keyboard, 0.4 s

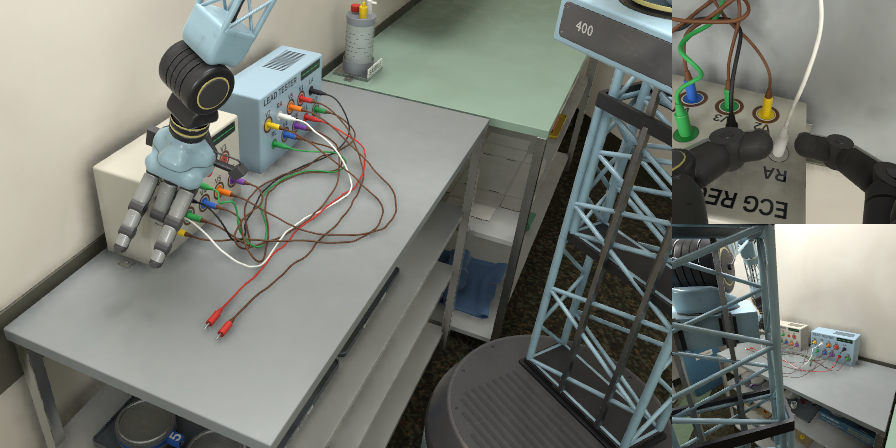R -247 672 981, -23 96 17, -31 10 -95, 18, tips 0 -22 157, 30 123 158, 0 19 160, -30 125 157. Base. Camera 790, 2 57 82, 100 -4 0

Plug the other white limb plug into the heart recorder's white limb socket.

> d19 r14 w38 k4 j2 x2
